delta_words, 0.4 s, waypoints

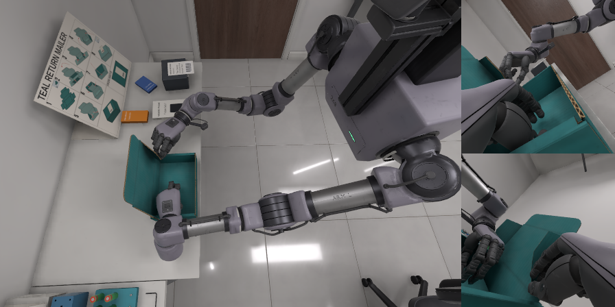R -223 768 332, -42 61 -67, -33 -79 -51, 5, tips 15 37 124, 21 57 126, 5 57 125, -11 40 66, -27 38 60. L -172 848 206, -8 90 43, 16 43 -89, 22, tips 17 -33 121, 22 -69 126, 5 -70 125, -11 -40 66, -27 -38 60. Base. Camera 1667, 3 91 40, 100 -3 0

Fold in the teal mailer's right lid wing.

R right 8 away 12 tipaway 1 ccw 3 open 13t500493500i501507500m500511501r500500500l500500500 L right 7 down 19 away 5 tipaway 0 open 42t489542501i500501500m500500500r500500500l500500499 B500500500
